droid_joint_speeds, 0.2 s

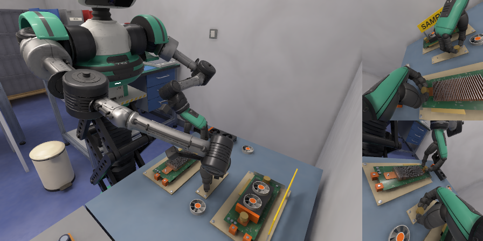R joints 78 7 -93 32 124 -81 -103, 541 -36 30, 0 0 -100, -51 86 0, 16, tips 15 31 124, 24 62 126, 6 62 125, -10 40 66, -21 39 60. L joints 54 37 -78 123 20 -103 99, 404 84 53, 0 0 -100, -91 -41 0, 12, tips 16 -33 124, 24 -59 125, 7 -60 125, -10 -43 56, -22 -41 51. Torso joints 318. Base. Camera 753 -405 471, -57 67 -47, 76 66 1

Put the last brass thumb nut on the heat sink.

[0.00, 0.00, 0.00, 0.00, 0.00, 0.00, 0.00, 0.88, 0.000, 0.006, -0.002, -0.002, -0.008, -0.001, 0.000, -0.006, -0.001, 0.000, 0.000, 0.000, 0.000, 0.000, 0.000, 0.00, 0.00, 0.00, 0.00, 0.00, 0.00, 0.00, 1.00, 0.000, 0.000, 0.000, 0.000, 0.000, 0.000, 0.000, 0.000, 0.000, 0.000, 0.000, 0.000, 0.000, 0.000, 0.000, 0.000, 0.000, 0.000, 0.00]
